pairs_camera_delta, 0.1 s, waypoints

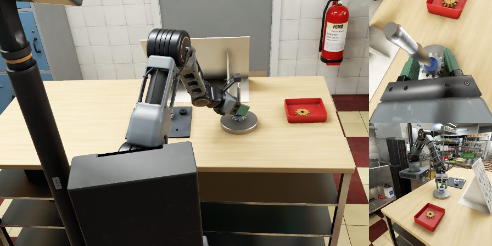R 201 -62 1504, 78 20 60, 45 49 -75, 55. Base. Camera 1747, -8 -81 -57

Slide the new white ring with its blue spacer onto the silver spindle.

position x=+0 y=+2 z=+1 rotation rx=-0.1 ry=+0.2 rz=+0.6 grip=+9 | base forward=+0 left=+0 turn_left=+0.0
